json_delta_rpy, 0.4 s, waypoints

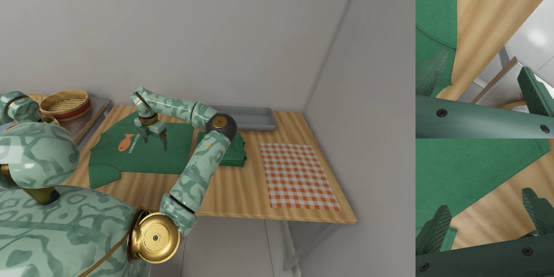R 515 -116 144, -1 0 -100, -41 -91 0, 88. L 432 244 156, 0 0 -100, -40 92 0, 88. Base. Camera -40 -357 700, 73 3 -68, 5 -100 1

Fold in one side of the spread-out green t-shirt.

{"right": {"position": {"x": 16.1, "y": -29.1, "z": -18.1}, "rotation": {"roll": -0.1, "pitch": -0.4, "yaw": -20.5}, "grip": 0.70}, "left": {"position": {"x": 43.5, "y": -11.5, "z": -23.4}, "rotation": {"roll": -0.4, "pitch": 0.0, "yaw": 20.8}, "grip": 0.71}, "base": {"forward": 0.0, "left": 0.1, "turn_left": 0.0}}
